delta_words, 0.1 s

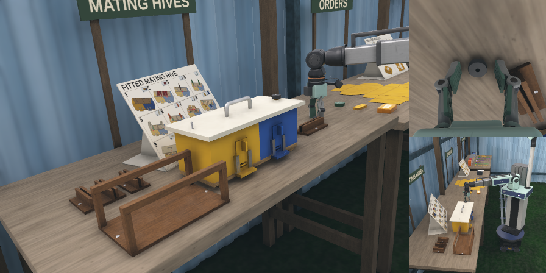R 411 391 1312, 0 100 0, 20 0 -98, 54. Camera 408, -3 31 95, 100 10 0

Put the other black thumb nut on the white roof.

R down 1 close 40
